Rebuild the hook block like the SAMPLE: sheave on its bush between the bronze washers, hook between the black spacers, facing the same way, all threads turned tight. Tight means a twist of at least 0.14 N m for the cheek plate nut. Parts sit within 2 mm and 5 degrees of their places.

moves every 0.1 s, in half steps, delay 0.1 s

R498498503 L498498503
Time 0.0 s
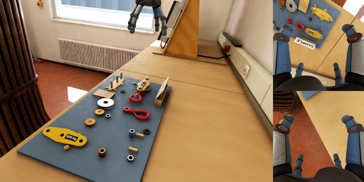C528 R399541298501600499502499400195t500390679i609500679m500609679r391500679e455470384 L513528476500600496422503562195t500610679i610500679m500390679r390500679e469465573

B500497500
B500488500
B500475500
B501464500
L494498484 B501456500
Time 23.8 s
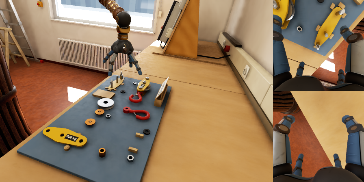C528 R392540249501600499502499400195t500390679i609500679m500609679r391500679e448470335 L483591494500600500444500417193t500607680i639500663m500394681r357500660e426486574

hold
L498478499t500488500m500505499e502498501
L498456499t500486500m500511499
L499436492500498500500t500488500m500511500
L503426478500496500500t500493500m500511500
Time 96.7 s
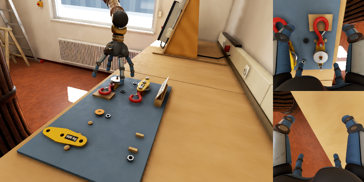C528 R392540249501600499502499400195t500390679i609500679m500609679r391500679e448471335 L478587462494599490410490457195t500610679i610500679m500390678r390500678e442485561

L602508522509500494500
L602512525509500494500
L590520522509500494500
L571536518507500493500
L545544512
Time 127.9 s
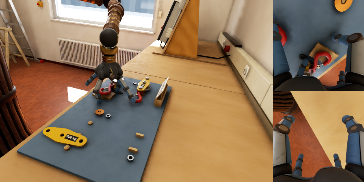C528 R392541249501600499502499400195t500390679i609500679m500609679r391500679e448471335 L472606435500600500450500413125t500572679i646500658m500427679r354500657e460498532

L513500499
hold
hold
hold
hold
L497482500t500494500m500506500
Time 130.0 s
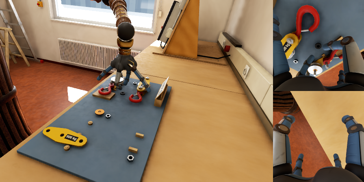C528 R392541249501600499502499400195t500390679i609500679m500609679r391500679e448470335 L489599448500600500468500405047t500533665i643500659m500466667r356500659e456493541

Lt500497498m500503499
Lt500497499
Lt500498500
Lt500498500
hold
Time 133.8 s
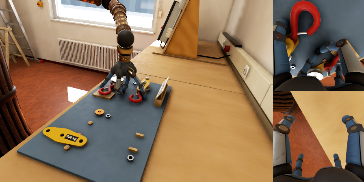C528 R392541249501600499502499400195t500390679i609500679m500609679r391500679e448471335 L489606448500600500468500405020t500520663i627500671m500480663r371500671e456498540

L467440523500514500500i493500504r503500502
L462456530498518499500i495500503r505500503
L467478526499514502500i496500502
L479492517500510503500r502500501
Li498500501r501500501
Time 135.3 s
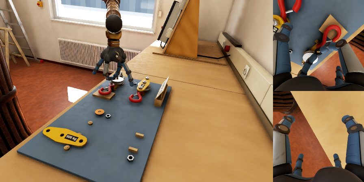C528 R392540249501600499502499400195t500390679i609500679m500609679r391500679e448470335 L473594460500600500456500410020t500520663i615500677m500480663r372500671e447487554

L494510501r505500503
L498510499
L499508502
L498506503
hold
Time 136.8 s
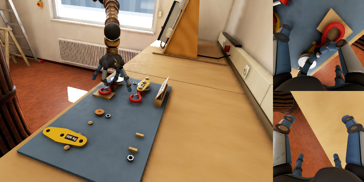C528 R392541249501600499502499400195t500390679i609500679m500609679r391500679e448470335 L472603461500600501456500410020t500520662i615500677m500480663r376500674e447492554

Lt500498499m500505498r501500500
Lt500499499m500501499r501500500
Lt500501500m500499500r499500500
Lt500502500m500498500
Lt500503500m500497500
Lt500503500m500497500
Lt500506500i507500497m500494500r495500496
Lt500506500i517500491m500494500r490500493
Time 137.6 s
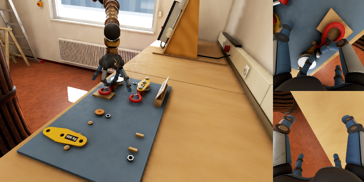C528 R392541249501600499502499400195t500390679i609500679m500609679r391500679e448471335 L472603461500600501456500410026t500522662i615500677m500477663r375500674e447492554

Li520500488r483500487
Li519500487r482500487
Li515500489r487500490
Li510500492r493500494
L497496500i507500495r495500496
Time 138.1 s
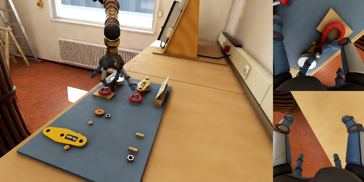C528 R392541249501600499502499400195t500390679i609500679m500609679r391500679e448470335 L472603461500600500456500410037t500528662i639500663m500471663r362500664e447492554

L497490500r495500496
L497484500r495500496
L497482500r495500496
L497484500r496500496e499502502
Lr497500497e500506500
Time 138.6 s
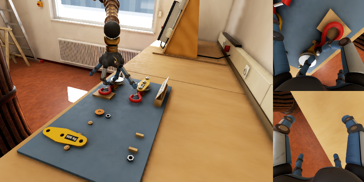C528 R392541249501600499502499400195t500390679i609500679m500609679r391500679e448470335 L472600461500600501456500410037t500528662i646500658m500471663r357500661e447490554

Lr497500497
Lr496500496
hold
L498494499t500504500m500496500
L498476496r495500496
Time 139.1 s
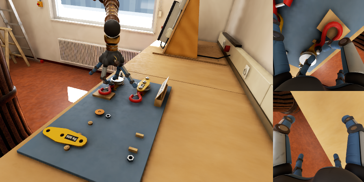C528 R392541249501600499502499400195t500390679i609500679m500609679r391500679e448471335 L472599461500600501456500410037t500528662i646500658m500471663r357500660e447491554

L496462488
L495470455r497500497
L491486418
L492502397500500500500
L492508389
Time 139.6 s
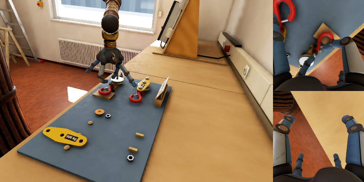C528 R392540249501600499502499400195t500390679i609500679m500609679r391500679e448471335 L471593448500600500456500410045t500532662i646500658m500467663r354500657e452489547

L488508389
L486508390
L488508392
L489508394e530530401
L490506403e522532410
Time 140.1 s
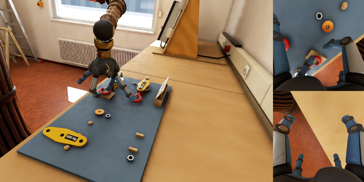C528 R392541248501600499502499400195t500390679i609500679m500609679r391500679e448471335 L468596417499600501456501410045t500532662i646500658m500467663r354500657e466495519

L491506415e516524418
L492506438e510512444
L496502461497500498500
L497498483
hold
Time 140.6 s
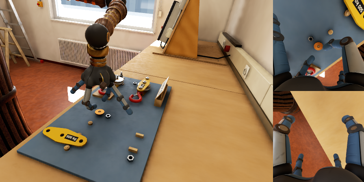C528 R392541248501600499502499400195t500390679i609500679m500609679r391500679e448471335 L467598398500600500456500410045t500532662i646500658m500467663r354500657e470499499

hold
hold
hold
L499502502
L498518503
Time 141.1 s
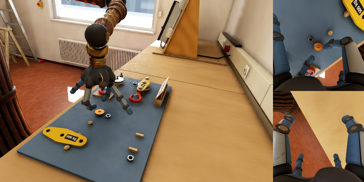C528 R392541248501600499502499400195t500390679i609500679m500609679r391500679e448470335 L467597398500600500456500410045t500532662i646500658m500467663r354500657e470499499

L498532506
L498538506500502500500
L499536504
L498528503500500500500
L498518503
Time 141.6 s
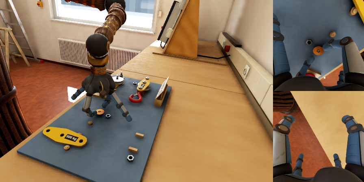C528 R392541248501600499502499400195t500390679i609500679m500609679r391500679e448470335 L467606399500600500455500411045t500532662i646500658m500467663r354500657e469504498

hold
hold
hold
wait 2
L499500504
hold
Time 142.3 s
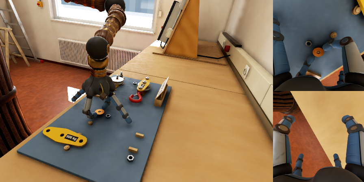C528 R392541248501600499502499400195t500390679i609500679m500609679r391500679e448470335 L467608399500600500455500410045t500532662i646500658m500467663r354500657e469505498

hold
hold
Lt500497500m500505500
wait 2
Lt500495501m500505500
Lm500505500
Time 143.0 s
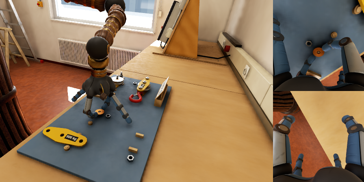C528 R392541248501600499502499400195t500390679i609500679m500609679r391500679e448470335 L467608399500600500455500410038t500529662i646500658m500472663r354500657e469505498

Lt500495500m500505500
Lt500500499m500502499r501500501
Lt500498497i498500502m500505496r504500504
Lt500497497i494500505r507500506
Lt500496498i492500507m500505497r507500506
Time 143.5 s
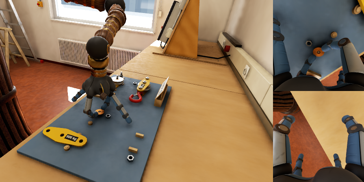C528 R392541248501600499502499400195t500390679i609500679m500609679r391500679e448470335 L467608399500600500455500410033t500527663i645500659m500475663r355500659e469505498

Li492500507r508500506
Li492500506m500506497r508500506
Lt500496498i493500505r508500506
L499492502i493500505r508500505
L499482502i492500505r508500505
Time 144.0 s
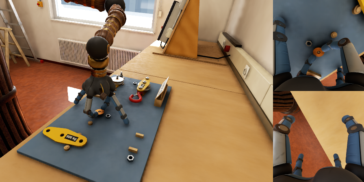C528 R392541248501600499502499400195t500390679i609500679m500609679r391500679e448471335 L467608399500600500455500410032t500526663i633500668m500474663r367500668e469505498

L498466503r508500505
L498446503m501506497r508500505
L504438522500502500500i495500503r507500504
L510446556500506500500
L515464586499508502500
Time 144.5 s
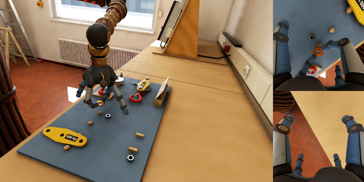C528 R392541248501600500502500400195t500390679i609500679m500609679r391500679e448470335 L468596402500600500454500411032t500526663i625500673m500475663r378500675e470498501

L521484603499510502500i498500501r502500501e477488596
L522496608500510500500
L522500608502510501500
L521498605502512501500i499500500r502500500
L521498605500512500500
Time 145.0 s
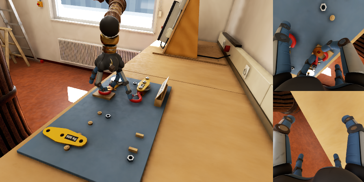C528 R392541249501600499502499400195t500390679i609500679m500609679r391500679e448470335 L474593430500600499446499416032t500526663i622500675m500475663r381500676e463492527

L520498607500510500500i498500501r502500500
L520498607502510501500i497500501r502500501
L521500603502510501500
L518500593501508498500e456492559
L514498574501508498500i497500501
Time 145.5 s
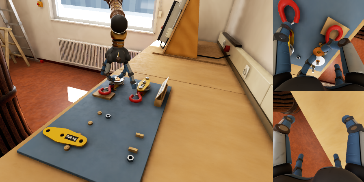C528 R392541249501600499502499400195t500390679i609500679m500609679r391500679e448470335 L480593459500600499437499422032t500526663i618500676m500475663r384500677e450487550

L508498552
L504498529502502501500
L502498511
hold
hold
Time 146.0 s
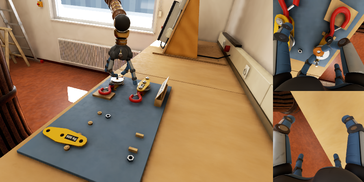C528 R392540249501600499502499400195t500390679i609500679m500609679r391500679e448471335 L482593469500600500434500425032t500526663i616500677m500475663r384500677e443485559

hold
hold
hold
L496498499
hold
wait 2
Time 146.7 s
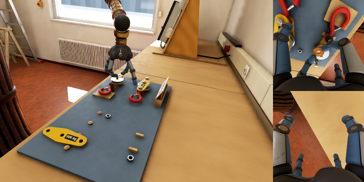C528 R392541249501600499502499400195t500390679i609500679m500609679r391500679e448471335 L482593469500600500435500424032t500526663i616500677m500475663r384500677e443485558

L494500513
L488502528
L482504539
L480506542498502499500
L485506536
L490508522
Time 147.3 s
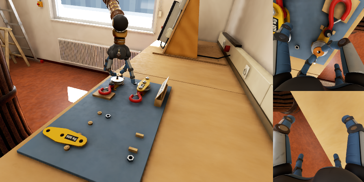C528 R392541249501600499502499400195t500390679i609500679m500609679r391500679e448470335 L479594476500600500434500425032t500526663i616500677m500475663r384500677e438484564

L494510508
L497510500
L498508499
L497506500m502506496
L497504500
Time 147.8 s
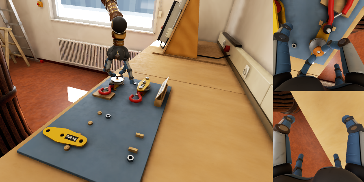C528 R392541249501600499502499400195t500390679i609500679m500609679r391500679e448471335 L478597479500600499434500425032t500526663i616500677m500475663r384500677e436486566

L497500500
hold
hold
L498512499
L498524499
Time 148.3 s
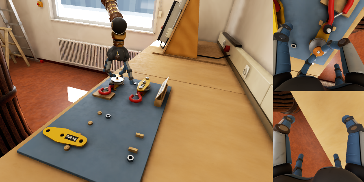C528 R392540249501600499502499400195t500390679i609500679m500609679r391500679e448471335 L478598479500600500434500425032t500526663i616500677m500475663r384500677e436486566

L497524500
L497516500
L497506500
L497502500
hold
hold
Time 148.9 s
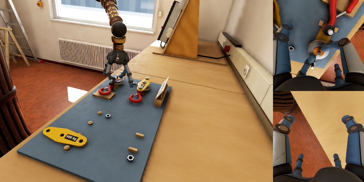C528 R392540249501600499502499400195t500390679i609500679m500609679r391500679e448471335 L478603479500600499434500425032t500526663i616500677m501475662r384500677e437489566

Lt500497499m500504498
Lt500499499m500502499
Lt500501500m500499500
Lt500502500
Lt500503500m500497500
Lt500503500m500497500
Lt500505500i506500497m500494500r494500497
Li516500491m499495500r483500491
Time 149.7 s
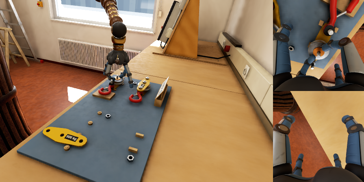C528 R392541249501600499502499400195t500390679i609500679m500609679r391500679e448471335 L478603479500600499434500425037t500529662i616500677m501473662r384500677e437489565

Li517500491m499496501r483500491
Li517500490r484500490
Li514500491r485500489
Li513500490r487500490
L497496500
